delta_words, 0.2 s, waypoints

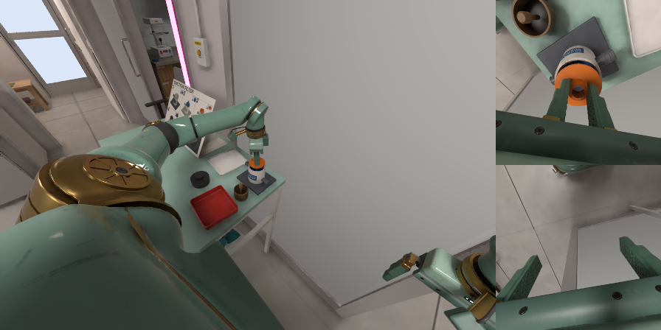R 336 413 59, 0 100 0, -66 0 75, 110. L 36 457 519, 7 100 0, 1 0 100, 24. Base. Head 49 43. Camera 579, 0 68 73, 100 0 0

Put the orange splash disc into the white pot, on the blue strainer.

R right 0 L left 1 down 5 near 1 close 24 B500500500
